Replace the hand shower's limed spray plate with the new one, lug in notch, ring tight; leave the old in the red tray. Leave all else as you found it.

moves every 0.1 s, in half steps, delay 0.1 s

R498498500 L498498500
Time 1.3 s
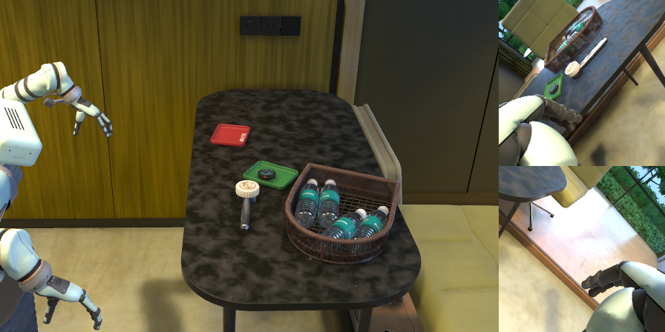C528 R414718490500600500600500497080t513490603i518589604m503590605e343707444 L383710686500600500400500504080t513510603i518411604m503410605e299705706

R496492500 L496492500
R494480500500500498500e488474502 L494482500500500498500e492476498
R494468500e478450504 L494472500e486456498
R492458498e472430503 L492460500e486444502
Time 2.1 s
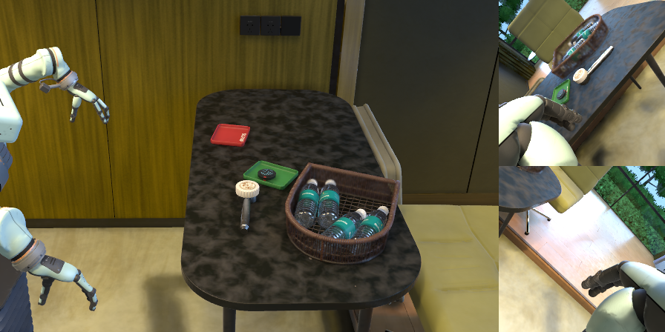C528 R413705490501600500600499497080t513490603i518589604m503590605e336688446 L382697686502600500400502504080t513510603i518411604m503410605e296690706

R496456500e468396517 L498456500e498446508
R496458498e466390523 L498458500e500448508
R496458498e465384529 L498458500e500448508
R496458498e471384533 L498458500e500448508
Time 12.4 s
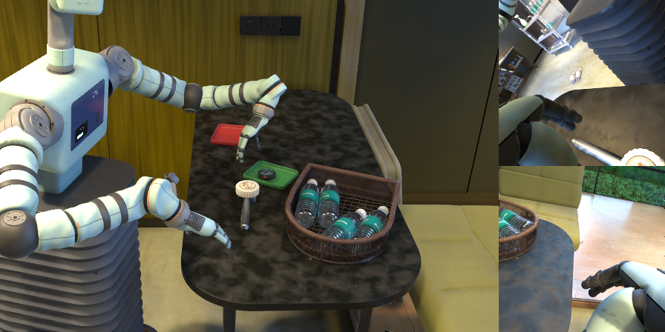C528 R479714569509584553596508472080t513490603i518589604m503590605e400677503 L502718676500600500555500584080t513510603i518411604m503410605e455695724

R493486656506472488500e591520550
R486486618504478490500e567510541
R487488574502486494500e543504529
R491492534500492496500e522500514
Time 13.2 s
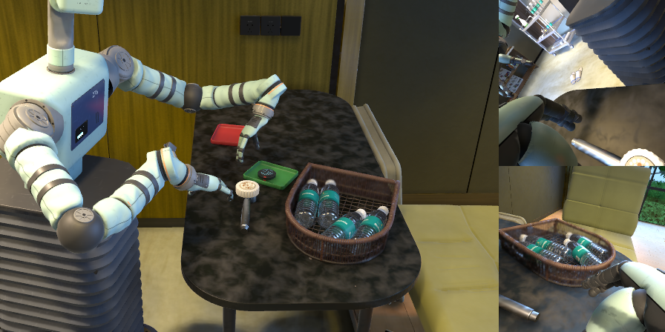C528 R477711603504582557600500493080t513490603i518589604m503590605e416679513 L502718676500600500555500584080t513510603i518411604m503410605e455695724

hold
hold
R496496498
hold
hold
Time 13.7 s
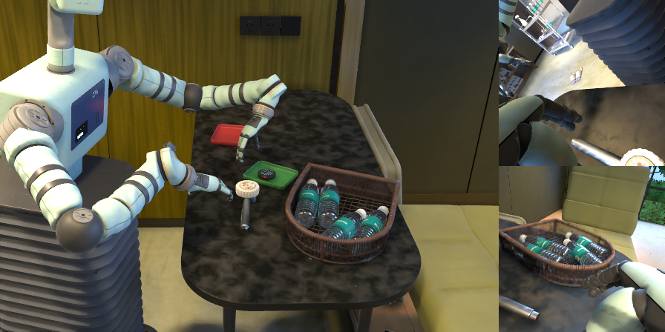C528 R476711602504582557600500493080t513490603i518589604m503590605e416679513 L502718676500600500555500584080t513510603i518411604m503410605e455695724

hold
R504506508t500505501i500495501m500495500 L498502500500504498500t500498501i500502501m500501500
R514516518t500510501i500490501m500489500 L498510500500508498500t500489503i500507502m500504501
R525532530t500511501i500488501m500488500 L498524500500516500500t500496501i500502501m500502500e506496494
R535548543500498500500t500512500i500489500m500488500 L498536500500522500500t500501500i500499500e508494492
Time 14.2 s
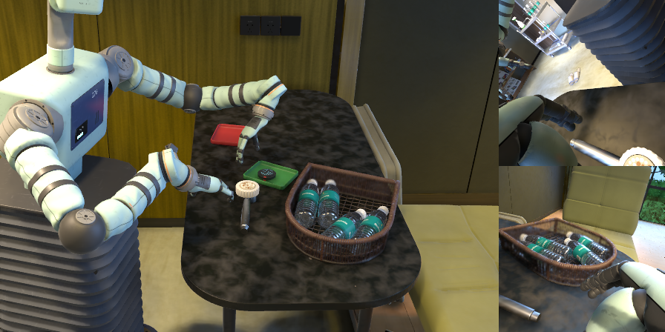C528 R479714605504582557600500493072t513497605i518581606m503582605e419683517 L502720676500600500559500581078t513505605i518415606m503413606e455695723

R543560553t500511500i500489500m500488500 L498544500500526500500e508500486
R547564559t500501500i500501500m500499500 L498548502500530500500e510502482
R549566561498498498500t500512500i500493500m500495500 L498546502500528498500e510504480
R549566561t500502500i500498500m500497500 L496538500500524498500e508502482
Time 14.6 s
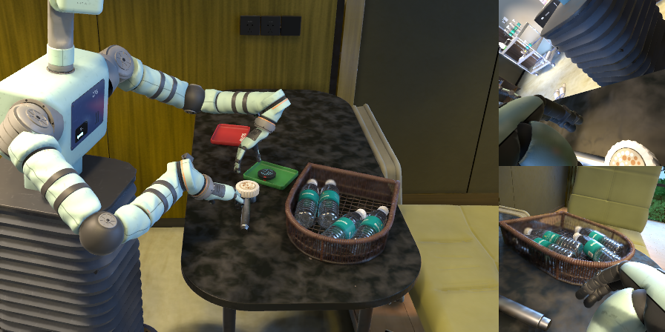C528 R489728617503582557600501495054t513506605i518573606m503573605e426693531 L502731676500600500574500567080t513508604i518413605m503413605e457695721

R545562557t500503500m500495500 L496526500500518498500e508500486
R539552549t500504500i500497500 L498514500502516500500e510496488
R527536536500500498500t501520496i500487498m500494498 L498504498500532500500e522480486
R516522522t500501500i500499500m500499500 L498498498500556498500e534460483
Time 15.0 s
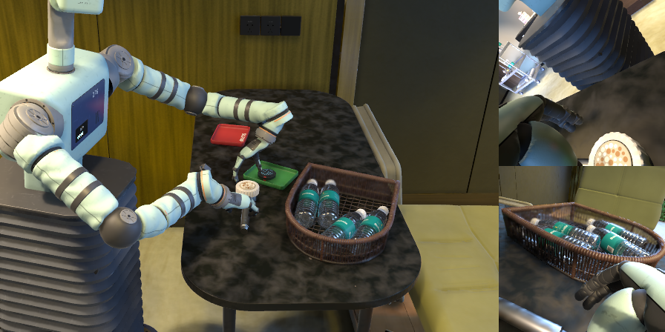C528 R497740628502582557600500496045t513511605i518569606m504568605e431697543 L502737677500600500582500557080t513508604i518413605m503413605e458695719

R506510508502500500500i500502500 L498496498500576498500e542442477
R500500500 L496496498500584500500e543438471
L498494500502578500500e534446473
L498494500502566500500e526460474
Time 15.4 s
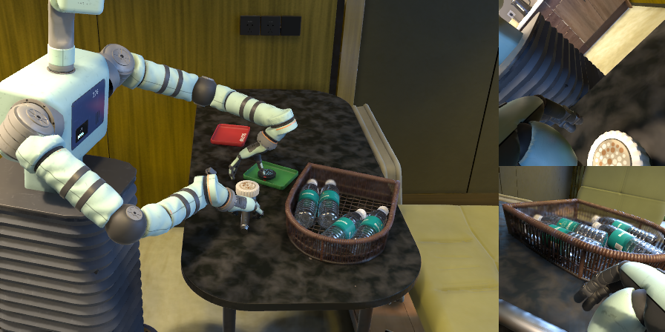C528 R500743631502582557600500496040t513514605i518566605m503567605e432698547 L502737676500600499600500508080t513508604i518413605m503413605e466684715

L496496500500538500500
L496496500500512500500
hold
hold
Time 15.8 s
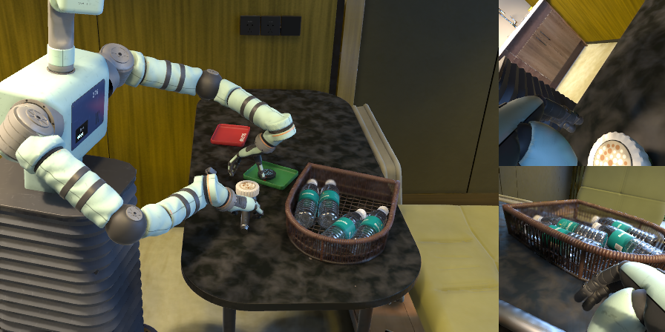C528 R500743631502582557600500496042t513512605i518567605m503567605e432698547 L502737677500600500597500476080t513508604i518413605m503413605e469678713

hold
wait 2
L496496496
hold
hold
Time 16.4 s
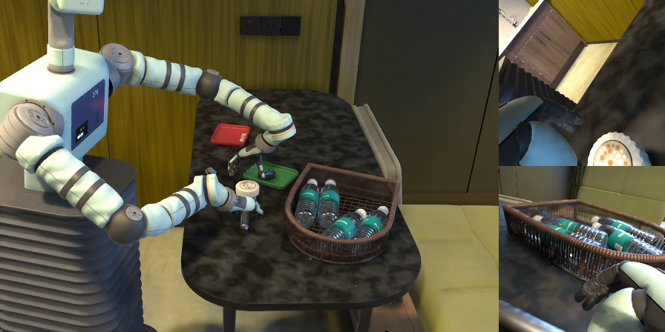C528 R500743631502582557600500496042t513512605i518567605m503567605e432698547 L502737676500600500597500477080t513508604i518413605m503413605e469678713

L498496500
hold
R498502502 L498502500
R498512508 L498512500e502504490
R500524516 L500522500e502506486
R502536524 L502532500e500516482
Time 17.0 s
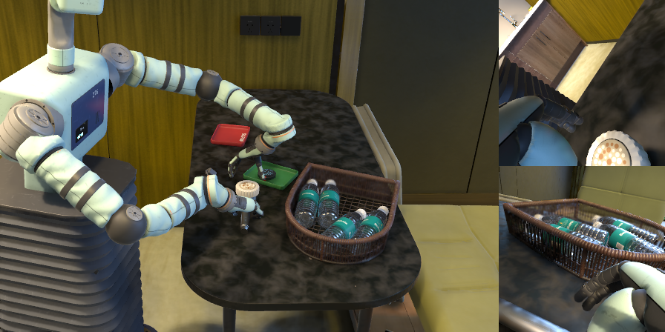C528 R500745632502582557600500496042t513512605i518567605m503567605e432699548 L502738676500600500597500477080t513508604i518413605m503413605e469679712

R501538528500500498500 L500536500
R500532524 L500530500500500500500
R498522518t500506500i500495500m500495500 L498520500t500496501i500504500m500505500
R498512510 L496512500i500504500
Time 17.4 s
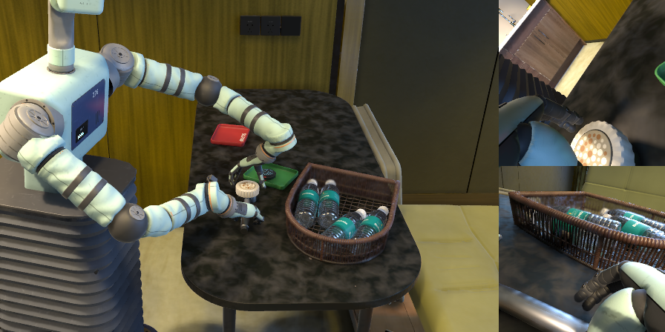C528 R501753638502582557600500496042t513512605i518567605m503567605e431703555 L502746677499600500597500477080t513508604i518413605m503413605e469683709

R498506504t500506500i500495500m500495500 L496504498t500496500i500503500m500505500
Rt500505500i500494500m500495500 L498500498t500496500i500496499m500505500
Rt500505500i500494500m500495500 Lt501500500m500505500
Rt500505500i500494500m500495500 Lt500503499m500505500
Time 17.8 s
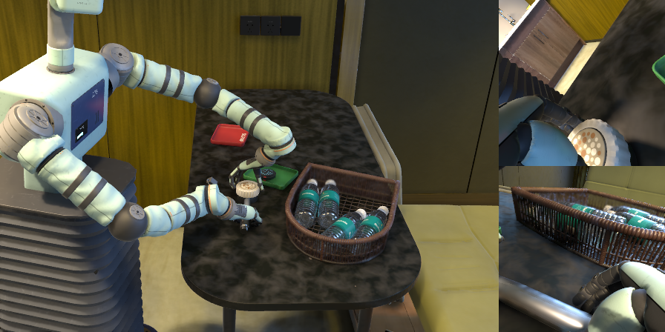C528 R500755639503582557600500496029t513519605i518560605m504561605e431704558 L502748677499600500597500477073t512505605i518418606m504419605e468684708

Rt500501500i500494500m500495500 Lt500499500i499500500m500501500
Ri500498500m500495500 Lt500489502i500507502m500504500
Ri500500499m500495500 Lt500479503i500513503m500506500
Rt500503499i500497499m500499500 L498496500t500479502i500513502m500507500
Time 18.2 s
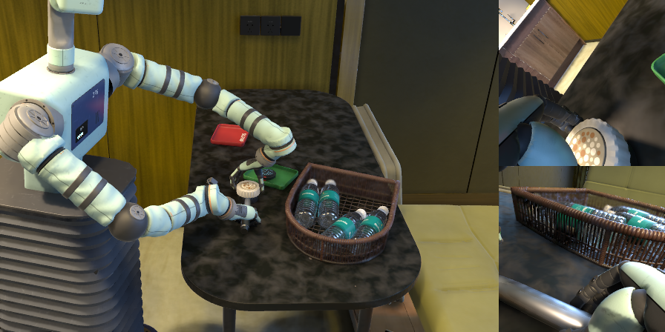C528 R501755639503582557600500496023t513520605i518555606m504555606e431704558 L502749677500600500597500477071t513503605i517416606m504421605e468684708

Rt501512497i500492498m500498499 Lm500509500
Rt502520494i499487496m500496497
Rt502524492i499485495m500493497 Lm500510499
Ri499485495
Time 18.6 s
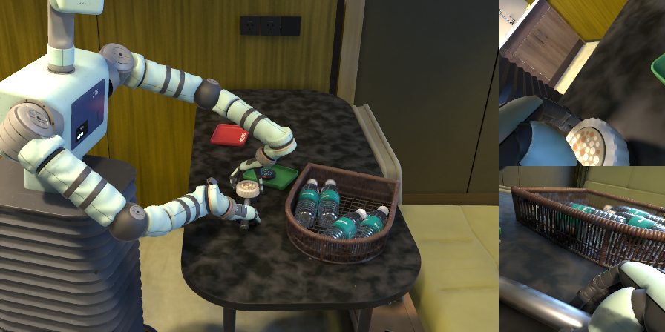C528 R501755639503582557600500496019t513522604i517554605m504554605e431704558 L502748677500600500597500477066t512500606i518421607m503421605e468684708

Rt501516496i500489497m500495499 L498496500500498500500t501476500i499511501m500512499
Rm500495498 L498496500500488500500t502465497i499519501m501515498
L498496498500478500500t502464497i499520501m501516498
L498496498500462500500t502464496i499521501m501517498
L496496498500446498500t502465496
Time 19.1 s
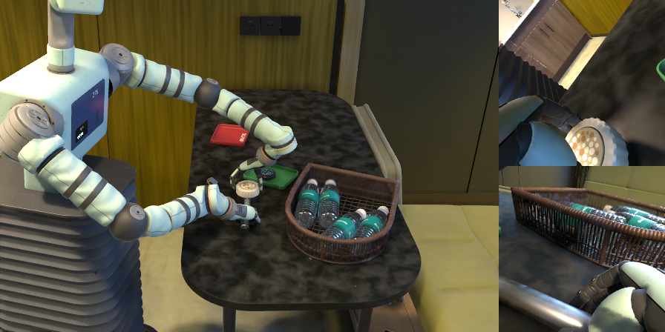C528 R501755639503582557600500496019t513522605i518554605m503554605e431704558 L502748677499600500599501485064t513498606i518421607m503421605e468684709

L496496498500428498500
L496496498500414500500
L498496498500404500500
L498496498500400500500
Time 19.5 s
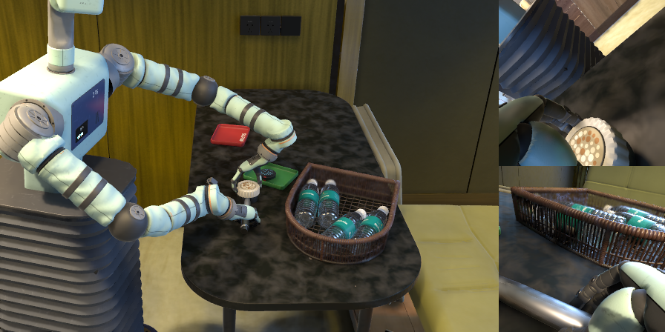C528 R501755639503582557600500496019t513522605i518554605m503554605e431704558 L502748677500600500593500537064t514498606i518421607m503421605e465685716

Rt501518494i499487496 L498496498500400500500
Rt501520493i499486495m500494497 L498498498500400498500
Rt501518495i499487496m500495498 L498498498500400498500
Rt501515495i499488496 L498496498500400498500
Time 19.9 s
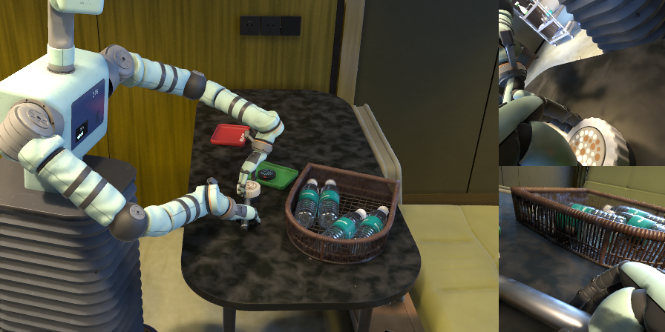C528 R501755639503582557600500496019t513523604i518554605m503554605e431704558 L502748676500600501532500595064t514498606i518421607m503421605e451686735

L500498498500400498500
L500498500500400498500t499465496
L498498500502402498500
Rt500518495i500487496 L496498498500406500500
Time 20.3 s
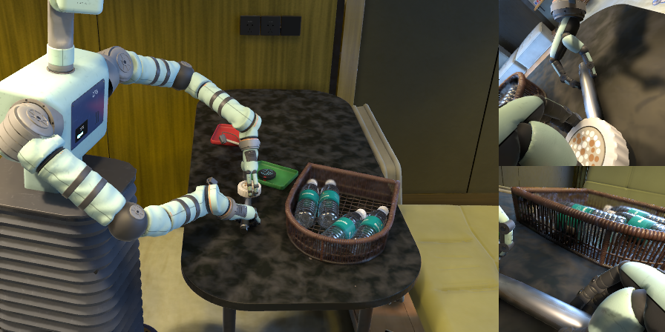C528 R500755640503582557600500496019t513522604i517554605m503554605e431704558 L503748676500600501458499591064t514498606i518421607m503421605e443681745

Rt500520494i500486495m501494498 L496500498500406500500
Rt500522493i499484495 L498498500502402500500
L500498502502398498500
L502498502502398498500
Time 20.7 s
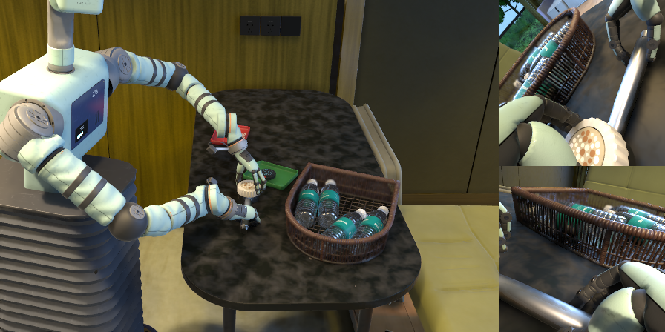C528 R501755639503582557600500496019t514522604i518554605m504554605e431704558 L502748676499600499412499548064t513498606i518421607m503421605e439687745

Ri499484494m500493497 L502498502502396498500
L500498502502398500500
L500496502502406500500
L498496502502414500500t499471498i498516501m501513499
